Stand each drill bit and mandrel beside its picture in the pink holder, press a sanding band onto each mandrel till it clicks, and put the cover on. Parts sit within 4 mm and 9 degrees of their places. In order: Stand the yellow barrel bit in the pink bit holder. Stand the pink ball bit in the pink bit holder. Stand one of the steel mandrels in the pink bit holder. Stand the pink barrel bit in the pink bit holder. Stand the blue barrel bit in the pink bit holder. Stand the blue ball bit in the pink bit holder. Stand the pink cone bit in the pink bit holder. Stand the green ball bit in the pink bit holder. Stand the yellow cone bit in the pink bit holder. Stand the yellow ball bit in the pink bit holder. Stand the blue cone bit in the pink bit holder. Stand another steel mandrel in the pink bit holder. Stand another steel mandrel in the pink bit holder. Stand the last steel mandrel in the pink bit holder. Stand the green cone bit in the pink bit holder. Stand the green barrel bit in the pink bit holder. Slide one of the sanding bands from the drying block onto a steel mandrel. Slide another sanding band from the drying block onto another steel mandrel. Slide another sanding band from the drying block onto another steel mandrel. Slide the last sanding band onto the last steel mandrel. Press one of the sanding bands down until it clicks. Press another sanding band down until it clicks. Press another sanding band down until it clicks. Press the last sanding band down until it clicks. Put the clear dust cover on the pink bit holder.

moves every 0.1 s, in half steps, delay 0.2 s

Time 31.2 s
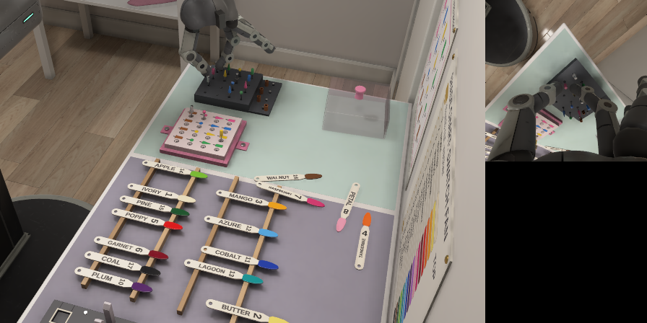C542 R486672511507600504588492548012t500481676i530624657m500516678r470624657e425523498

R499500498
hold
R500500500t500504500m500496500
Rt500505500m500495500
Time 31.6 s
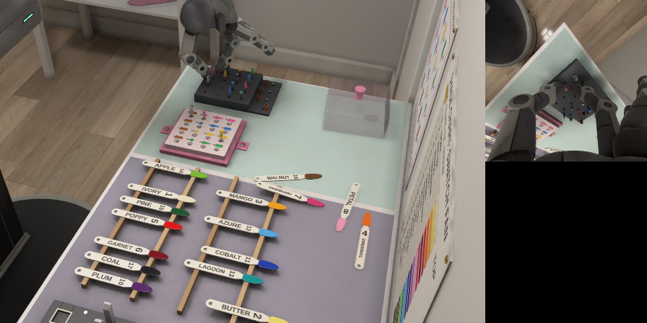C542 R486672511507600504588492548012t500481676i530624657m500516678r470624657e425523498

Rt500505500
Rt500505500m500495500
Rt500501500m500499500
Rt500501499i500497503m500497498r500497503
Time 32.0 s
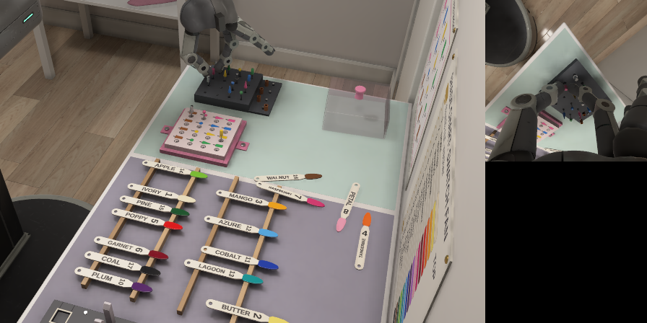C542 R486672511507600504588492548004t500485676i530624657m500513678r470624657e425523498

R500498500m500497498
R500488500t500503499i500495504m500495498r500495504
R499474498i500494505m500496499r500494505
R501456496
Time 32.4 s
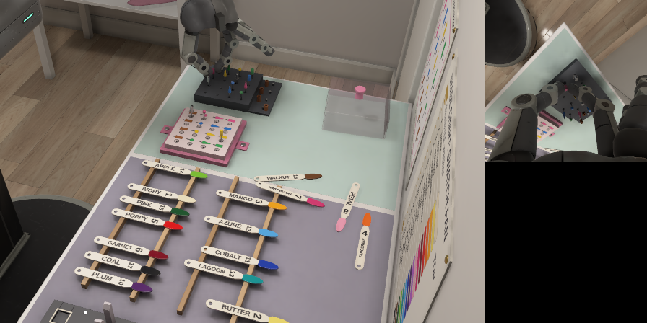C542 R486671512507600504588492548003t500485676i530622660m500512678r470621660e424522498

R504444486
R510454456i500498502r500498502
R516474424
R522490407
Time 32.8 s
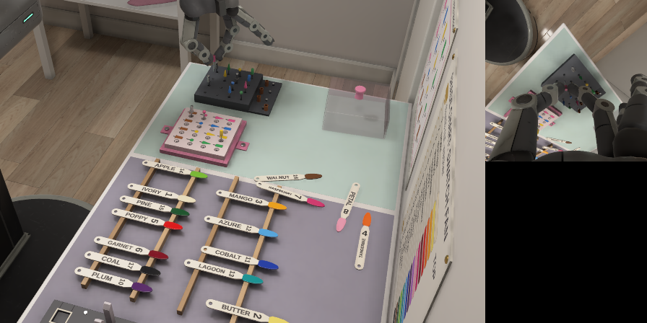C542 R487661507508600504588492548003t500486676i530617663m500512678r470617663e418518494

R523498405
R521500410
R519502415
R517506424
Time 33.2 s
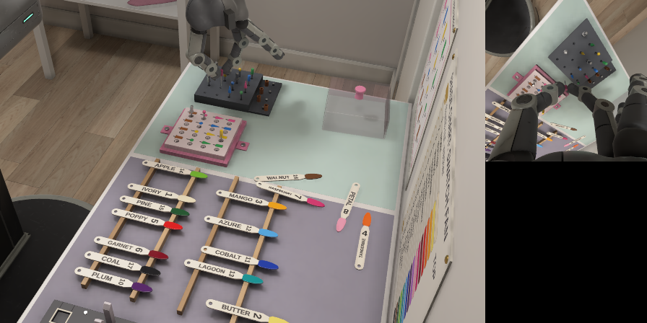C542 R492660487507600504588492548003t500486676i530616664m500512678r470616664e420518485

R516514437
R509526461
R504532482
R501528496
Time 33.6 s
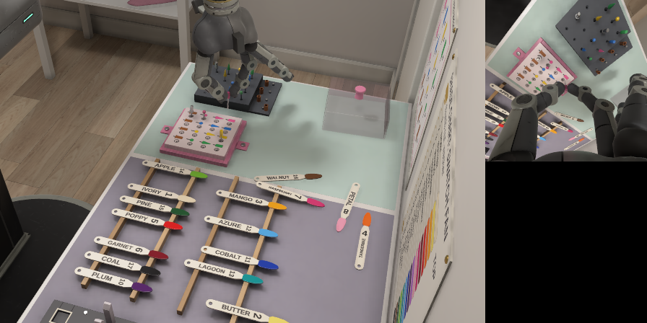C542 R495662474507600504588492548003t500486676i530616664m500512678r470616664e423520479

R500520500
R500510500
hold
hold
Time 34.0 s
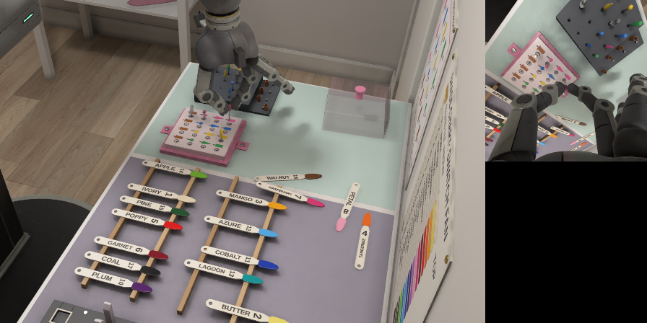C542 R495668473507600504588492548003t500486676i530616664m500512678r470616664e428523478

R499500498
R499504498
R499506498
R499508498
R500510500
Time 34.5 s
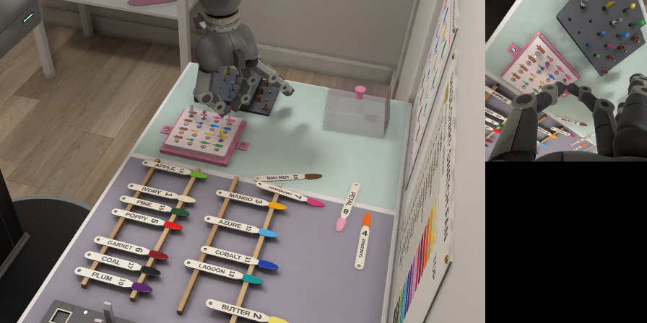C542 R495669472507600504588492548003t500486676i530616664m500512678r470616664e428523478

R500510500
R502510499
R501512497
R499512498
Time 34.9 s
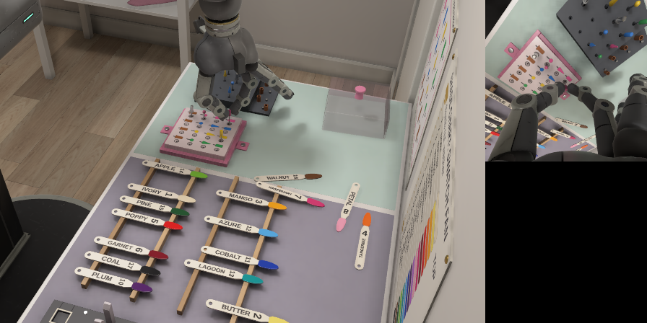C542 R495671472507600504588492548003t500486676i530616664m500512678r470616664e430524477

R500506500
hold
hold
hold
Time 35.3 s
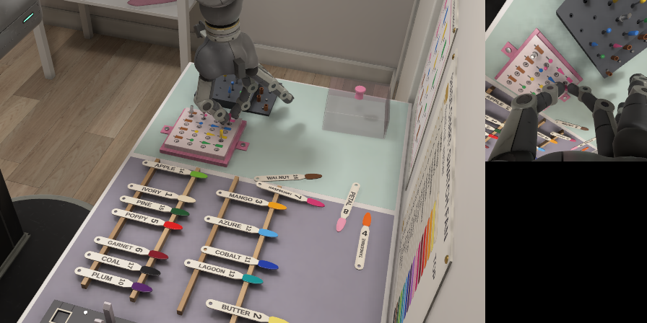C542 R495672472507600504588492548003t500486676i530616664m500512678r470616664e431525477

Rt500501500m500498500
Rt500499500m500499500
Rt500498500m500501500
Rt500497500m500503500
Rt500497500m500504500
Ri500501500r500501500
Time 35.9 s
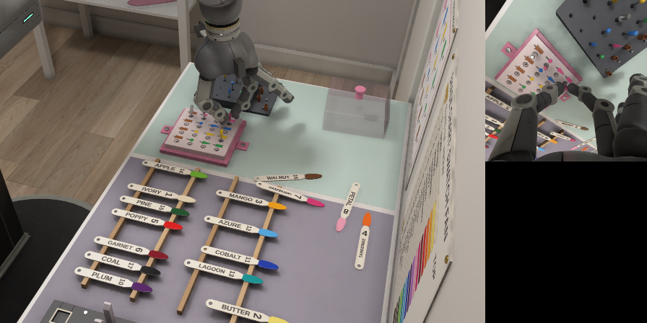C542 R495672472507600504588492548005t500484676i530616664m500513678r470616664e431525477

Ri500504496r500504496
Ri500506495r500506495
R500494500
R500482500i500505496r500505496
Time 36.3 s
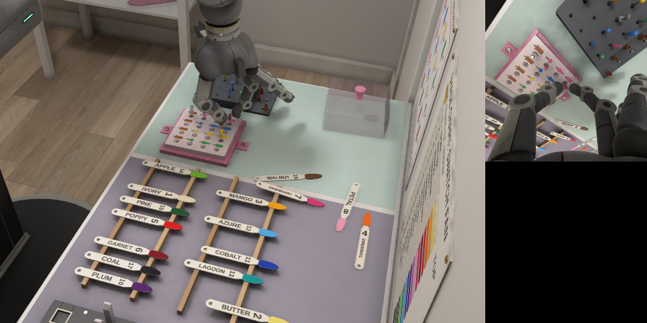C542 R495672472507600504588492548011t500482676i530618663m500516679r470618663e431525477

R503468509i500505496r500505496
R507460527i500504496r500504496
R514468552
R522486579i500504497r500504497e502504548
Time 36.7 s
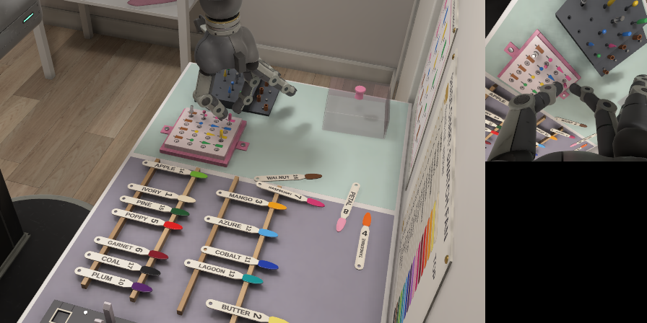C542 R496669473507600504588492547011t500482676i530621660m500516679r470621660e428523478

R528498592i500505496r500505496
R529500594500502500500i500504496r500504496
R526502584i500501499r500501499
R521508571500500500500i500501499r500501499
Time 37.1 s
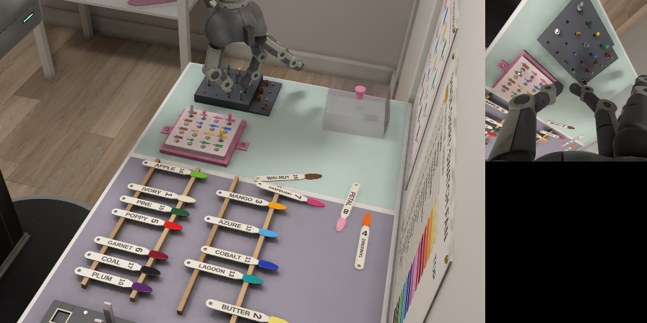C542 R501664491507600504588492547011t500482676i530625657m500516679r470625657e428524489

R514520552
R508532529
R504532511i500502498r500502498
R501526502
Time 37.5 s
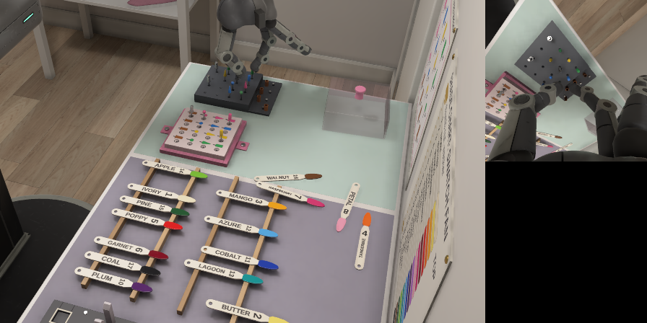C542 R505667505507600503588493547011t500482676i530623658m500516679r470623658e432529496

R500516500
hold
hold
Rr500503497
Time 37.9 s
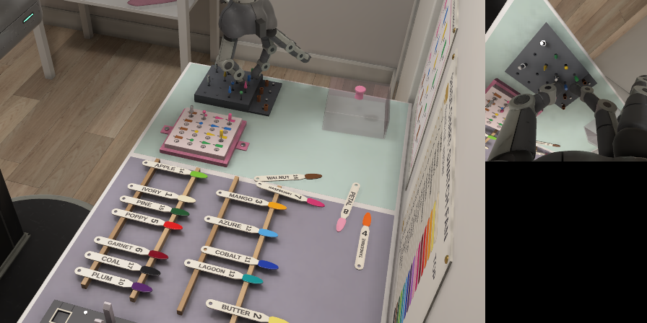C542 R505672506507600504588492547011t500482676i530623659m500516679r470623659e434531496

hold
Rt500506500i500502498m500494500r500502498
hold
Rt500506499m500494499
hold
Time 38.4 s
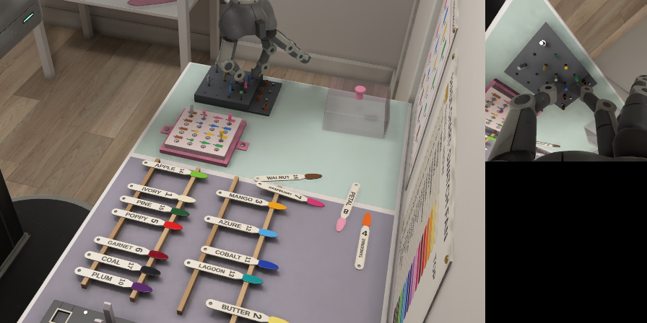C542 R505672506507600504588492547005t500485676i530622659m500513679r470622659e434530496

Ri500501499m500495498r500501499
Ri500500499r500500499
R500494500i500499501r500499501
R500482500
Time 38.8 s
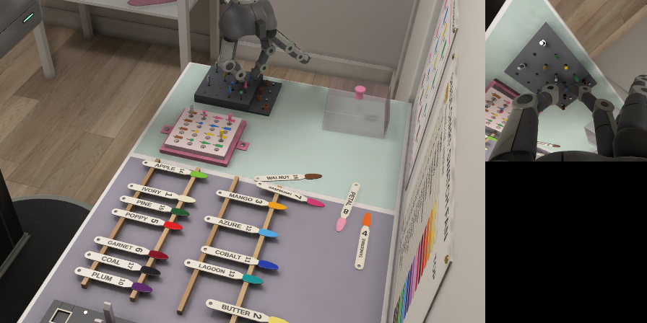C542 R505672506507600504588492547003t500486676i530621660m500512679r470621660e434530496

R499464496
R497446492
R490446472
R480464439i500499500r500499500
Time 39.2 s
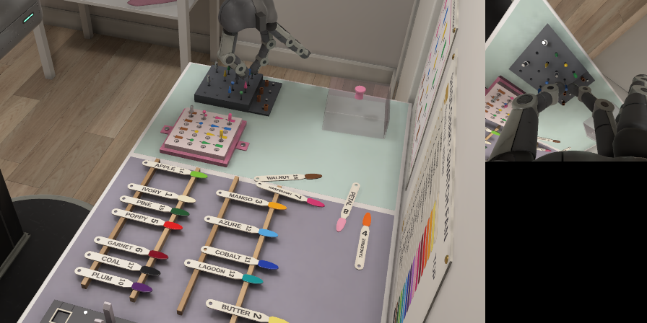C542 R505665505507600504588492547003t500486676i530620661m500512679r470620661e430527495

R474482414
R472494404
R471500406i500497502r500497502
R472500410
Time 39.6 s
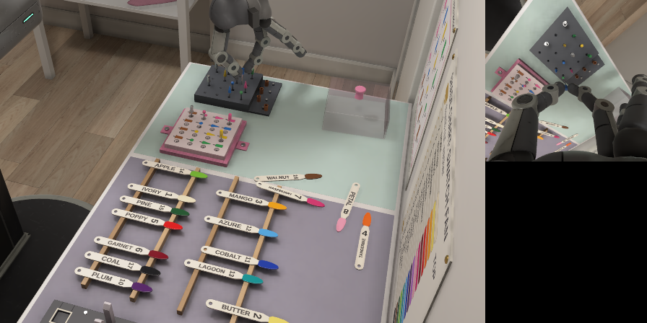C542 R500660488507600504588492547003t500486676i530619662m500512679r470619662e425521486

R475504418
R479510429e498498475
R484520448
R490530472
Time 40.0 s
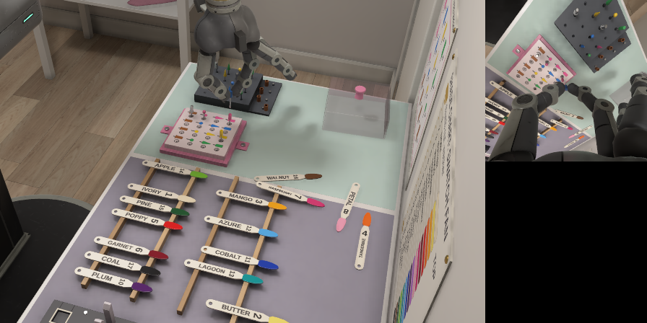C542 R495660472507600504588492547003t500486676i530616664m500512679r470616664e423519479

R495532487
R499526496
R500514500
hold
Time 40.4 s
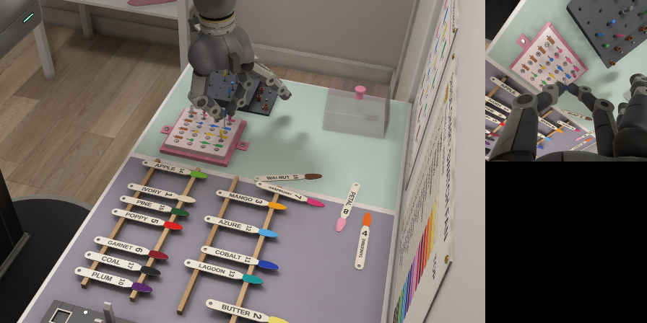C542 R493667466507600504588492547003t500486676i530616664m500512679r470616664e426522476

hold
R500500500
hold
R499502498
R501506496
R501508497
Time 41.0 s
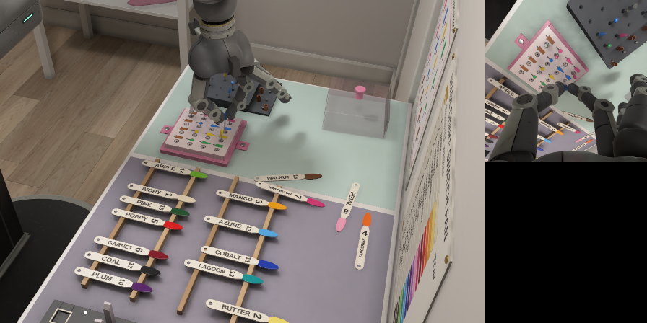C542 R493668466507600504588492547003t500486676i530616664m500512679r470616664e427522476

R502510499
R502510499
R502510499
R500510500
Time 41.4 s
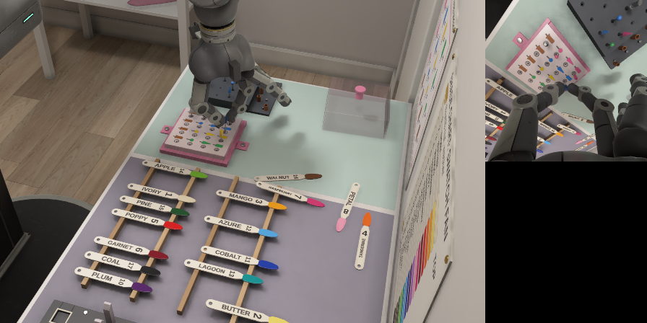C542 R493670466507600504588492547003t500486676i530616664m500512679r470616664e429524475

R500512500
R500508500
R500504500
hold
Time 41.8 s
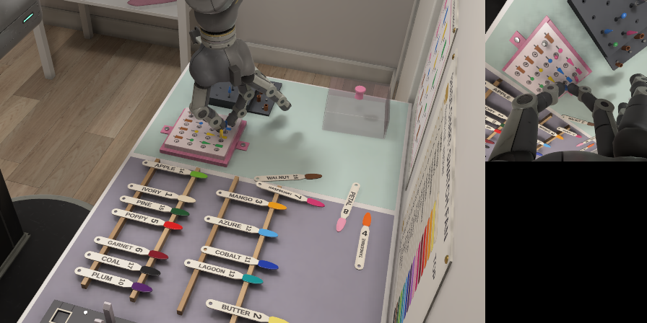C542 R494672466507600504588492547003t500486676i530616664m500512679r470616664e430525475

hold
hold
Rt500501499m500498499
Rt500499500m500499500
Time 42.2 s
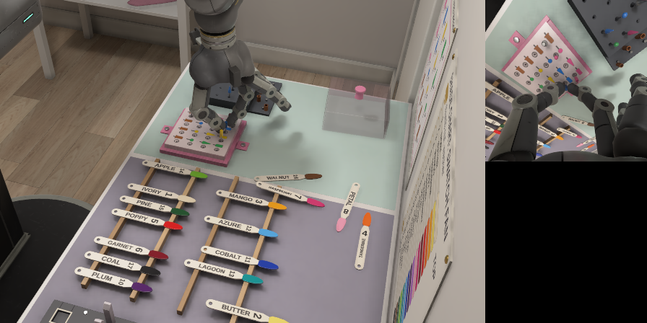C542 R494672466507600504588492547003t500486676i530616664m500512679r470616664e430525475

Rt500498500m500502500
Rt500497500m500503500
Rt500496500m500504500
Ri500501500m500504500r500501500
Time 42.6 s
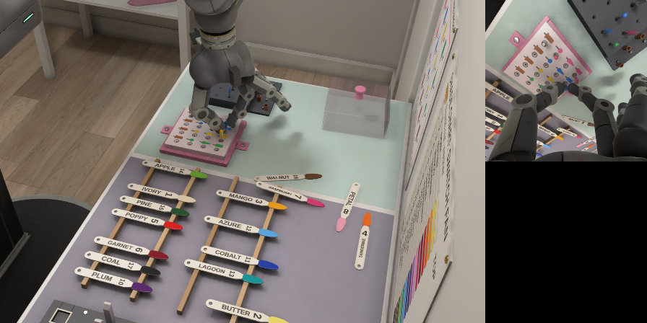C542 R494672466507600504588492547005t500485676i530616664m500513679r470616664e430525475

Ri500504497m500502500r500504497
Ri500506495r500506495
R500492500i500506495r500506495
R500480500i500505496r500505496
R501468510i500503497r500503497
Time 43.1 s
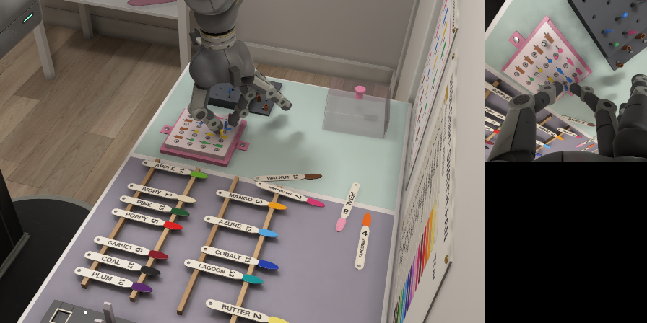C542 R493672466507600504588492547012t500481676i530620661m500517679r470620661e430525475

R503462531
R506468557i500501499m500499499r500501499
R507484585
R510496600
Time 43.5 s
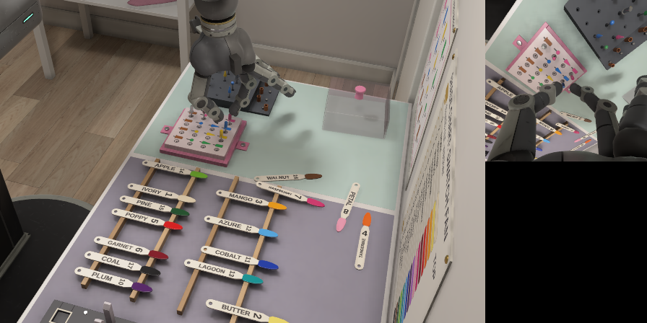C542 R494665470507600504588492547012t500481676i530624657m500517679r470624658e425521479

R510500600
R509504590
R506512576
R504526554
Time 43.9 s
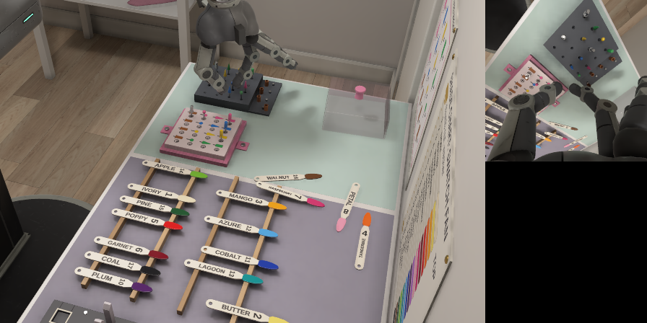C542 R496664489507600503588492547011t500481676i530625657m500516678r470625657e425521487

R503538527
R503536508
R500528500
R500516500
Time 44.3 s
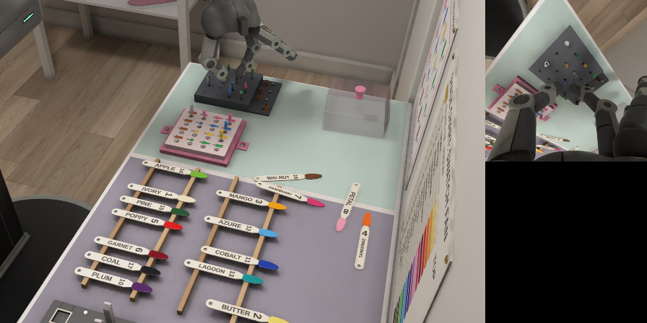C542 R497671501507600503588493547011t500481676i530625657m500516678r470625657e430526493

hold
R499500498
hold
hold
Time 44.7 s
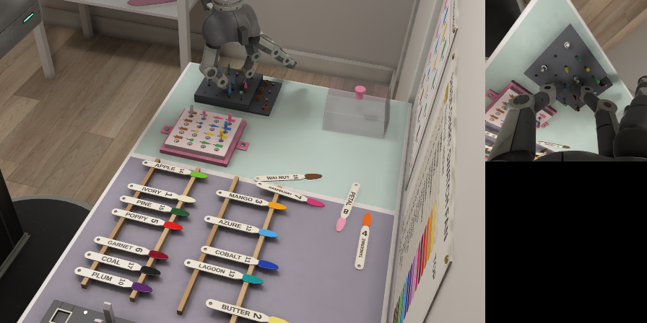C542 R497674501507600504588492547011t500481676i530625657m500516678r470625657e431527493

Rt500506499m500496500
hold
R500500500m500496500
Rt500505500m500495500
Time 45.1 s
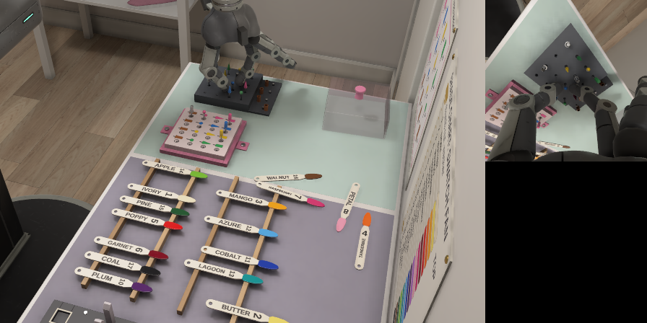C542 R497674501507600504588492547008t500483676i530625657m500514678r470625657e431527493

Rt500501500i500498502m500497499r500498502
Ri500495504r500495504
R500494500i500494505r500494505
R500480500t500501499i500495504r500495504
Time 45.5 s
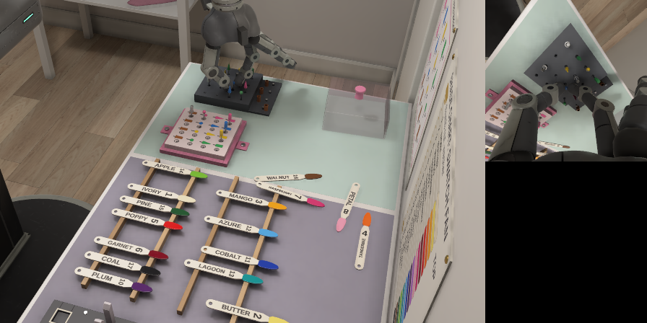C542 R497674501507600504588492547004t500486676i530624657m500513679r470624657e431527493

R497460497i500496503r500496503
R492444488e463470498
R484446466
R466466436i500498502r500498502
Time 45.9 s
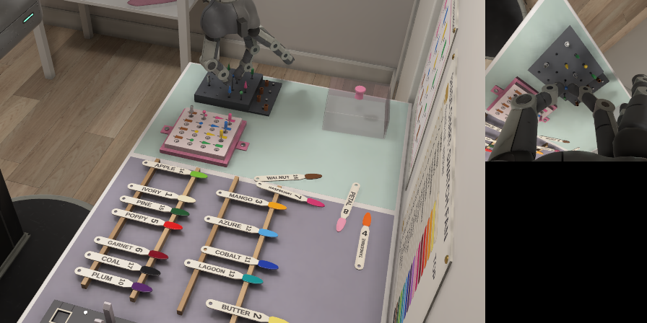C542 R496666500507600504588492547004t500485676i530617663m500513678r470617663e426523493

R456488412
R453498409
R456502418
R461506427
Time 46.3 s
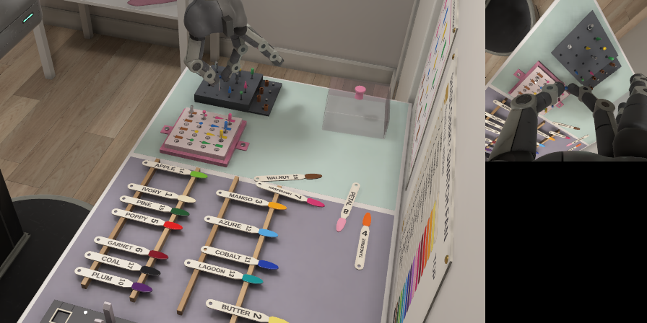C542 R488661483507600504588492547004t500485676i530616664m500513678r470616664e419517484

R472516444
R482532466
R493536486
R497528497
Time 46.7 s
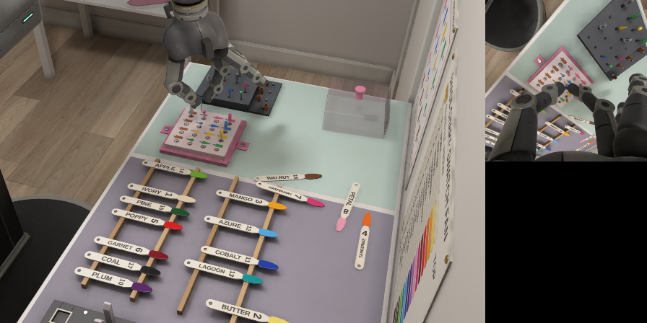C542 R481665471507600504588492547004t500485676i530616665m500513678r470616665e418516478

R497516499
hold
hold
R500500500
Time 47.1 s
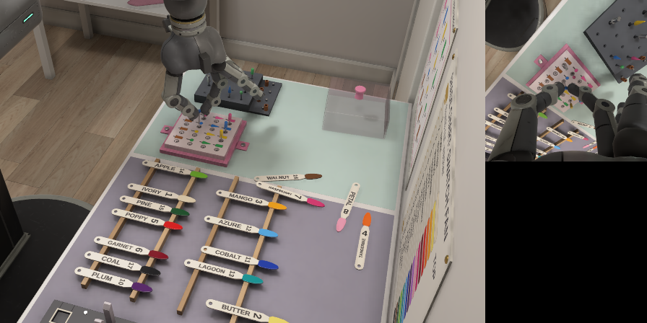C542 R481669470507600504588492547004t500485676i530616665m500513678r470615665e421518477

hold
R499502498
R499504498
R499508498
R499510498
R499510498
R499510498
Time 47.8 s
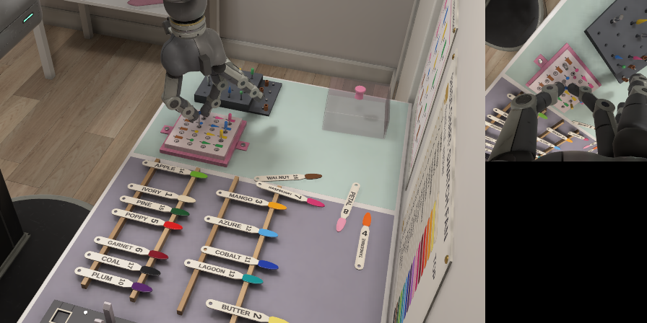C542 R481670470507600504588492547004t500485676i530616665m500513678r470615665e422519477

R500510500
R500510500
R499508498
R499504498
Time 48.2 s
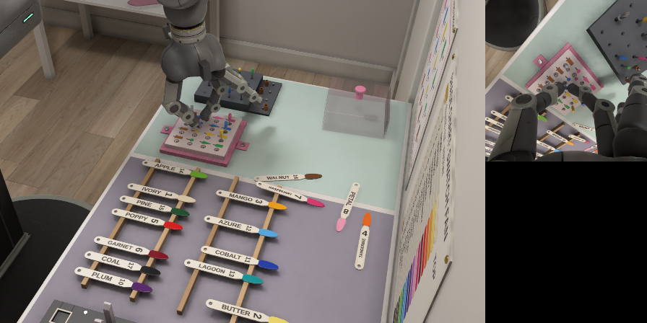C542 R481673470507600504588492547004t500485676i530616665m500513678r470615665e424520476

R500502500
hold
hold
Rt500501500m500499500
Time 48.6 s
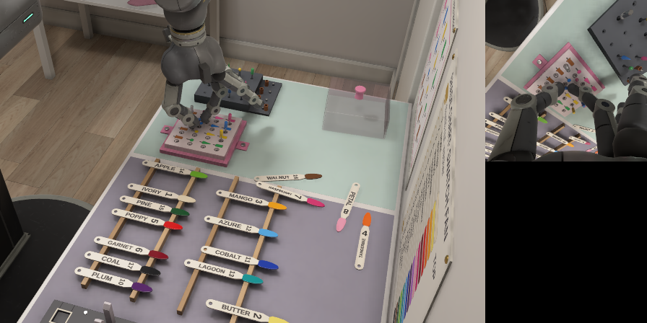C542 R481674469507600504588492547004t500485676i530616665m500513678r470615665e425521476

Rt500499500m500500501
Rt500498500m500502500
Rt500497500m500503500
Rt500497500
Ri500502498r500502498
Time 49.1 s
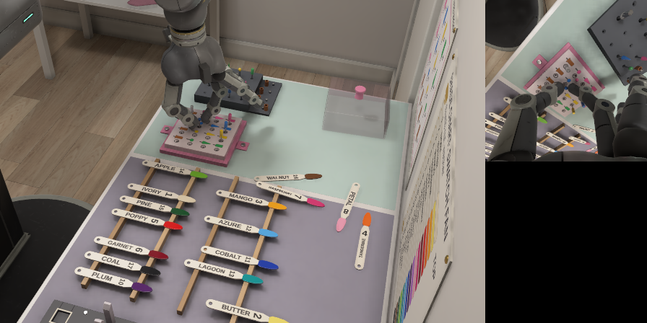C542 R481674469507600504588492547007t500484676i530616665m500514678r470615665e425521476

Ri500505496r500505496
Ri500507494r500507494
R500492500i500507494r500507494
R500478500
R505466507
